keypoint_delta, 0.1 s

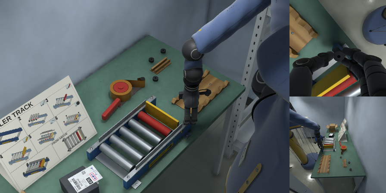R 201 1368 1200, 1 100 0, 6 0 -100, 18, tips 0 -21 176, 15 20 177, -15 19 178. Base. Camera 1460, 0 72 70, 100 -1 0

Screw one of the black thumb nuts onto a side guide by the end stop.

R501501499511499484490499517t500514494i500490497m500489496 B500500500
